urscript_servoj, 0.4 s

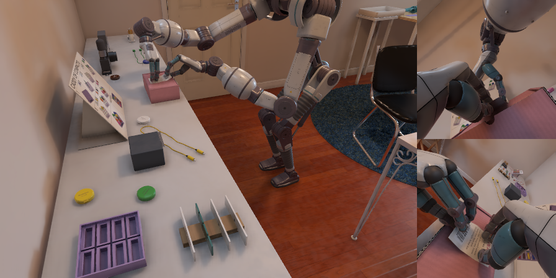R joints 88 15 -40 69 75 -87 -58, 858 2 918, 9 3 -100, -4 100 3, 25, tips 23 36 153, 30 81 154, 6 81 154. L joints 45 13 -39 113 -56 -51 62, 776 2 922, 87 6 -50, -50 -2 -87, 0, tips 22 -50 153, 30 -67 154, 6 -67 154. Torso joints 417. Base. Camera 981 1407 1448, -23 -79 -56, -95 30 -2
servoj([1.5360, 0.2659, -0.6912, 1.2068, 1.3079, -1.5133, -1.0061]) # right
rq_move(202) # right
set_thumb([0.023, 0.036, 0.153]) # right
set_index([0.030, 0.081, 0.154]) # right
set_middle([0.006, 0.081, 0.154]) # right
servoj([0.7815, 0.2277, -0.6819, 1.9644, -0.9718, -0.8875, 1.0888]) # left
rq_move(255) # left
set_thumb([0.022, -0.050, 0.153]) # left
set_index([0.030, -0.067, 0.154]) # left
set_middle([0.006, -0.067, 0.154]) # left
set_torso([0.417])
set_base([0.000, 0.000, 0.0000])

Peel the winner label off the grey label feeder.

servoj([1.5706, 0.2326, -0.6885, 1.0932, 1.3108, -1.5001, -1.0734]) # right
rq_move(196) # right
set_thumb([0.021, 0.033, 0.154]) # right
set_middle([0.006, 0.081, 0.155]) # right
servoj([0.7838, 0.2273, -0.6814, 1.9632, -0.9682, -0.8879, 1.0864]) # left
set_thumb([0.022, -0.049, 0.153]) # left
set_index([0.030, -0.069, 0.154]) # left
set_middle([0.006, -0.069, 0.154]) # left
set_base([0.000, 0.000, 0.0001])
